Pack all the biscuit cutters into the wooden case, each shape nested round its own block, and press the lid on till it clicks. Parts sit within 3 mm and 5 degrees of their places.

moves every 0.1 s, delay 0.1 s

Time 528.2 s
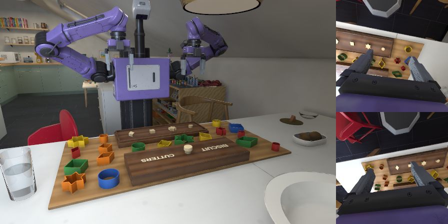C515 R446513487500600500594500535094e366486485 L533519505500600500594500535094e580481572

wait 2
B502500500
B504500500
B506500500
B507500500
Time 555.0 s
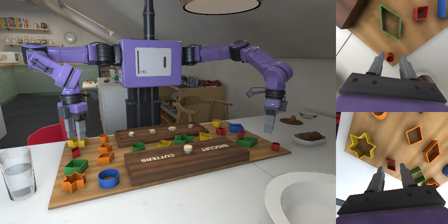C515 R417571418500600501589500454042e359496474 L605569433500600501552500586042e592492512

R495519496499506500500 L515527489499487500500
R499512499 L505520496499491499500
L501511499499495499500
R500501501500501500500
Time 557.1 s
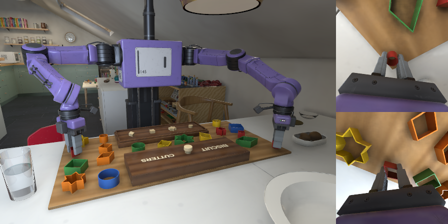C515 R416580417500600500586500448028e359497473 L608578430500600500542500591028e589496509

R514462512500495500500 L462463525500513500500
R523468520500494500500 L451478533500514500500
R532479526500493500500 L443491539500515500500
R537489530501493500500 L440498540501515501500
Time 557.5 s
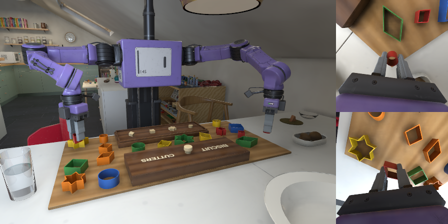C515 R421568421500600500589500453028e358496475 L596566438501600499554500584028e597486521

R539496532501493500500e507499487 L439500541501515501500
R540499533501493500500e509500484 L439500540501515501500
R540500533500493500500 L439500541501515500500
R540500533500493500500 L438500541501515500500
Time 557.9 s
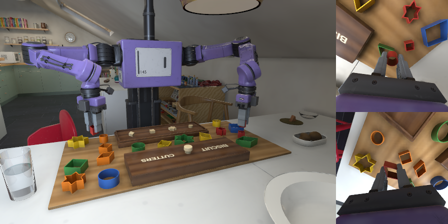C515 R434566432499600500592501461028e362495470 L575566452500600499568500573028e600483528

R540500533500493500500 L439501541501515501500
R540500533500493499500 L439501540501515501500e501499501
R540500533500493499500e524497474 L439501540500515501500
R538501532500493499500 L439501540500514501500
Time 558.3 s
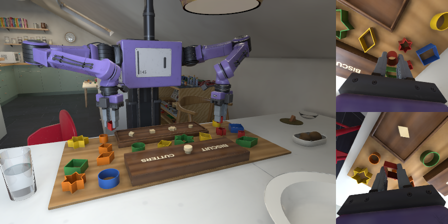C515 R448566444499600500595501469028e369493461 L555566465501600500580500560028e600482529

R534503528501493499500 L442501539500514501500
R529505524501493499500 L447503535501515501500
R520509517501493500500 L459508527501515500500
R513511510500493500500 L472513518501514500500
